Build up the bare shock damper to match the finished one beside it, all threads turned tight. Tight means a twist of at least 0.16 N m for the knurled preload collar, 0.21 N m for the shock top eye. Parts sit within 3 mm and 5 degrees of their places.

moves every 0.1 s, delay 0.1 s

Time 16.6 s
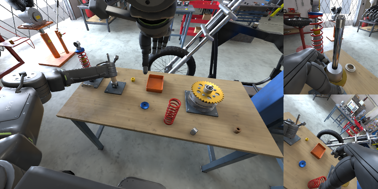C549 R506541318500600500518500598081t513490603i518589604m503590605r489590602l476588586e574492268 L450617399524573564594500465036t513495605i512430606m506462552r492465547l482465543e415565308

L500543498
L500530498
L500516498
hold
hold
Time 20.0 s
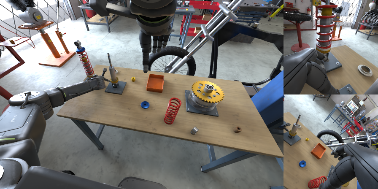C549 R506541318500600500518500598081t513490603i518589604m503590605r489590602l476588586e574492269 L431633405528567569593499463055t513505605i512411604m505464562r491466555l482466549e412578302

L491498478t503501500
L502497460t497506498
L521497455t495508498e482498487
L540499468e500501499
L554500492
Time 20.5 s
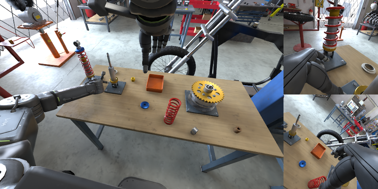C549 R506541317500600500518500598081t513490603i518589604m503590605r489590602l476588586e574492269 L432633394526567570594500465059t513509604i512411604m505464562r491466556l482466549e405577297

L549500511
L526500520
L502499516
L485498505
L478498497
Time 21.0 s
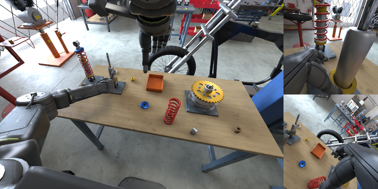C549 R506541317500600500518500598081t513490603i518589604m503590605r489590602l476588586e573492268 L443633398526567569594500465064t511514602i512411604m505464562r491466556l482466549e412579301

L474498496
L473499502t503493503
L474499511t504491504
L480499518t506489504
L488499523t508487505e514498510
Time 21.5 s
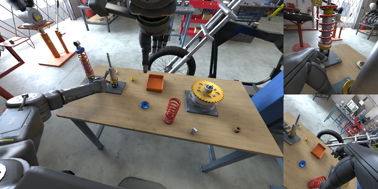C549 R506541318500600500518500598081t513490603i518589604m503590605r489590602l476588586e574492269 L433633400527567569593500464067t505517600i512411604m505464562r491466556l482466549e409579300

L493500522t511487505
L492502517t514487505
L490501501t512495502
L491498477t501503500
L502496460t496507498
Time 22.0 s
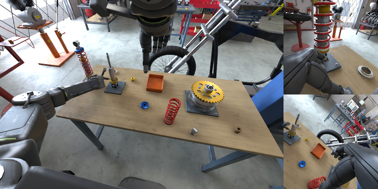C549 R506541317500600500518500598081t513490603i518589604m503590605r489590602l476588586e573492268 L428634402527567569593500464053t518503605i512411604m505464562r491466556l482466549e409578299

L521497456e482498487
L540499468
L553500491
L548500511t499501500
L525500520
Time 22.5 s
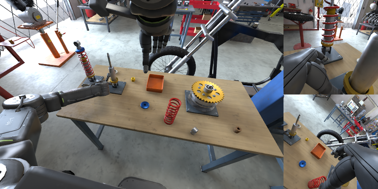C549 R506541318500600500518500598081t513490603i518589604m503590605r489590602l476588586e574492269 L441633393526567570594500465060t513510603i512411604m505464562r491466556l482466549e407578298

L502499516
L485499504
L478498496
L474499496e487494494
L473499502t502493503
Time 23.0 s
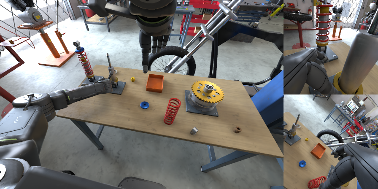C549 R506541318500600500518500598081t513490603i518589604m503590605r489590602l476588586e574492269 L439634397527567570593500464067t510517601i512411604m505464562r491466556l482466549e410579300

L475499511t503491504
L480499518t505489504
L488500523t507487505
L492500522t510486506
L491501517t513486506
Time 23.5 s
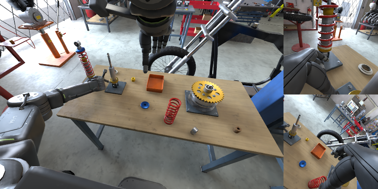C549 R506541318500600500518500598081t513490603i518589604m503590605r489590602l476588586e574492270 L431633403528567569593499463060t506510602i512411604m505464562r491466556l482466549e411578302

L491501502t513491503
L492498478t502502499
L502497460t497507498e474495483
L521497455t495508498e481497487
L540499467e500502499
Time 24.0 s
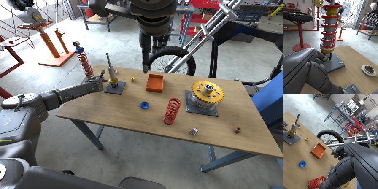C549 R506541317500600500518500598081t513490603i518589604m503590605r489590602l476588586e574492269 L431633396526567570594500465058t515508604i512411604m505464562r491466556l482466549e405577297

L554500491
L551500508
L534499510
hold
L504498499
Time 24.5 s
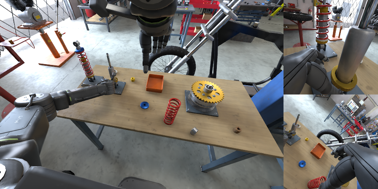C549 R506541318500600500518500598081t513490603i518589604m503590605r489590602l476588586e573492268 L446634395526567570594500465060t513510603i512411604m505464562r491466556l482466549e412580301

hold
L501499499
L501500500
L496500507
L490500512
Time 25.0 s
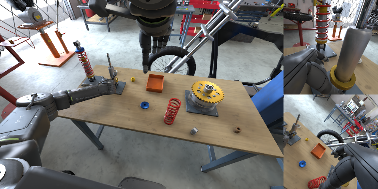C549 R506541318500600500518500598081t513490603i518589604m503590605r489590602l476588586e574492268 L446634396526567570594500465060t513510603i512411604m505464562r491466556l482466549e413580301

L484500509
L480499500
L475499496
L472499498t501494502
L473499506t502491503
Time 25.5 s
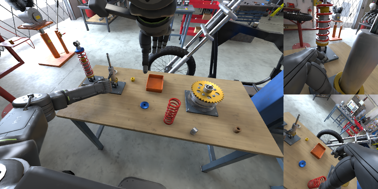C549 R506541318500600500518500598081t513490603i518589604m503590605r489590602l476588586e573492269 L438634397527567569593500464068t510518600i512411604m505464562r491466556l482466549e409580300

L476500515t504489504e502495504
L484500522t506489504
L492500525500499501500t509489504
L493501521t512489505
L490499511t513494503
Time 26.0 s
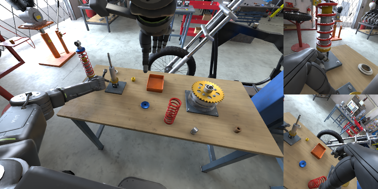C549 R506541318500600500518500598081t513490603i518589604m503590605r489590602l476588586e574492269 L432634405527567569593500463055t511505604i512411604m505464562r491466556l482466549e413578302

L489498487t505501500
L494497466t498505498
L512497456t496506498
L531498460e489501491
L549500480t498503499e511505506
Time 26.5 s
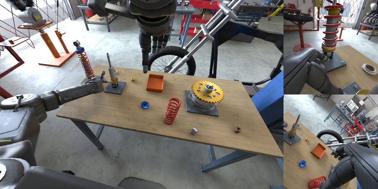C549 R506541318500600500518500598081t513490603i518589604m503590605r489590602l476588586e574492269 L432634395526567570594500465059t514509604i512411604m505464562r491466556l482466549e406578297

L555500502e530508518
L538500517
L513499520
L492499511
L481498500
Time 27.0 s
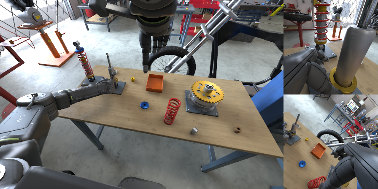C549 R506541318500600500518500598081t513490603i518589604m503590605r489590602l476588586e573492268 L444634398526567569594500465061t512511603i512411604m505464562r491466556l482466549e413580301

L476498495
L472499498t502495502
L473499507t504493503
L476500516t505491503
L484500521t507488505
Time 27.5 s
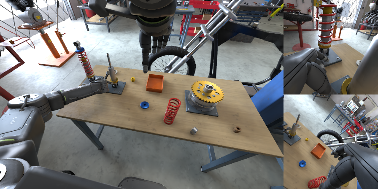C549 R506541318500600500518500598081t513490603i518589604m503590605r489590602l476588586e574492269 L434634399527567569593500464068t506518599i512411604m505464562r491466556l482466549e409579300

L492500524t509486506e517499512
L493501520t513486506
L491502512t515488505
L490499489t507498501
L494497467t498505498
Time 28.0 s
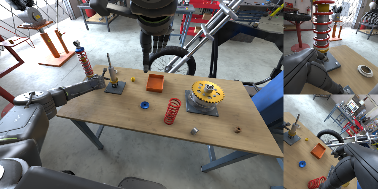C549 R506541318500600499518501598081t513490603i518589604m503590605r489590602l476588586e573492268 L429634404527567569593500464053t518503606i512411604m505464562r491466556l482466549e410578300

L512496456t495507498
L531497459t496506498e490502491
L548499480e512506506
L555501502e530508518
L538501517e532506520
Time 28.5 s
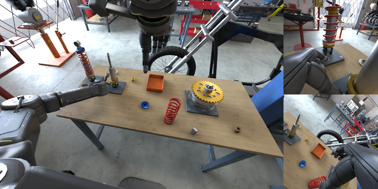C549 R506541318500600500518500598081t513490603i518589604m503590605r489590602l476588586e574492269 L439634393526567570594500465060t513510603i512411604m505464562r491466556l482466549e406579298

L513500520
L492498511
L481498499
L475498495
L473499498t502494502
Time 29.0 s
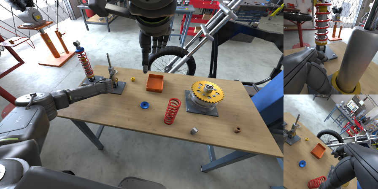C549 R506541318500600500518500598081t513490603i518589604m503590605r489590602l476588586e574492269 L440634398526567569593500464066t511516601i512411604m505464562r491466556l482466549e411580301

L474499507t502492503
L477499515t504490504
L484500522t506489504
L491500524t509487505
L492501520t513484507
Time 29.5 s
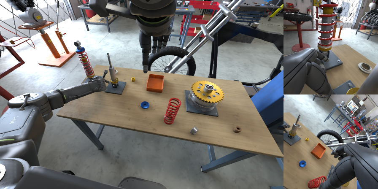C548 R506541318500600500518500598081t513490603i518589604m503590605r489590602l476588586e574492270 L432634402527567569593500463068t502518599i512411604m505464562r491466556l482466549e410579301

L489500511t516488505
L490498488t509498501e488496494
L494497466t499505499e475494486
L512497456t495507498
L531499459t495506498
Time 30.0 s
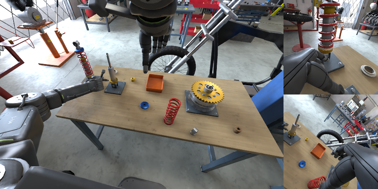C549 R506541317500600500518500598081t513490603i518589604m503590605r489590602l476588586e574492268 L429634399526567569594500465056t517506605i512411604m505464562r491466556l482466549e408578299

L548500480
L555500502t499502499
L544500510
L526499507
hold
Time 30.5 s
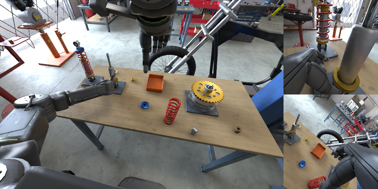C549 R506541318500600500518500598081t513490603i518589604m503590605r489590602l476588586e573492268 L446634395526567569594500465061t513511603i512411604m505464562r491466556l482466549e412581301

hold
hold
hold
L494499507
L487499512e503496504
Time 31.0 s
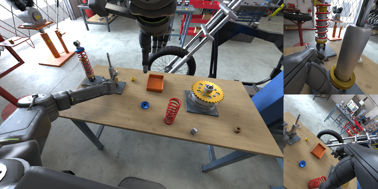C549 R506541318500600500518500598081t513490603i518589604m503590605r489590602l476588586e574492269 L447634396526567569594500465061t513511603i512411604m505464562r491466556l482466549e413581301

L481499508
L479499499
L475499496500499500500
L472499499t501495502
L472499508t503493503
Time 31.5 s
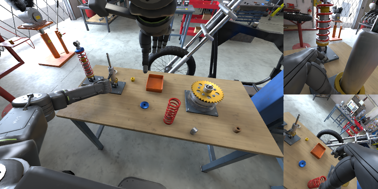C549 R506541318500600500518500598081t513490603i518589604m503590605r489590602l476588586e573492269 L438634398527567569593500464067t509517601i512411604m505464562r491466556l482466549e409580300

L476500516t505491504
L485500522t507488505
L493500523t509486506
L493501519t513484507
L491502510t515487505
